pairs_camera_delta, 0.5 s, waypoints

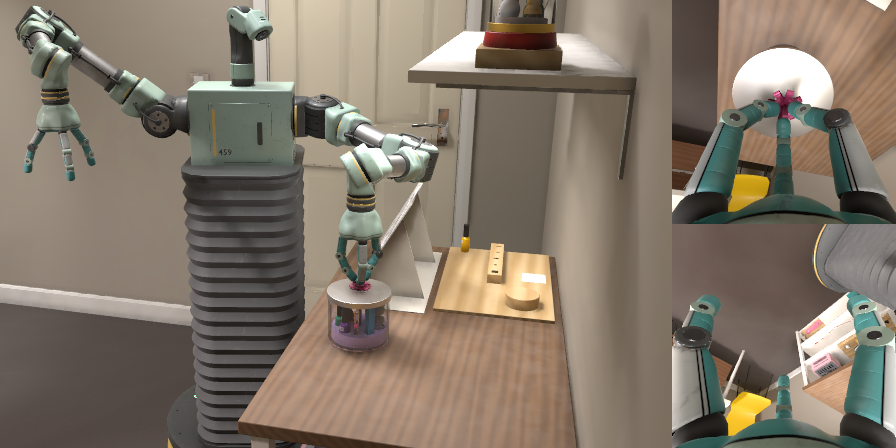R -633 -131 1671, 0 95 31, 100 0 0, 142, tips 0 -82 147, 71 41 147, -71 41 147. L 51 109 1526, -1 95 31, 82 -18 55, 12, tips 0 14 147, 12 -7 147, -13 -8 147. Base. Camera 730, 1 -95 -31

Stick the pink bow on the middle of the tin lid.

R: position x=+0 y=+0 z=+1 rotation rx=-0.1 ry=+0.0 rz=+0.0 | L: position x=+0 y=-8 z=-2 grip=-1 thumb thumb_x=+0 thumb_y=+0 thumb_z=+0 index index_x=+0 index_y=+0 index_z=+0 middle middle_x=+0 middle_y=+1 middle_z=+0
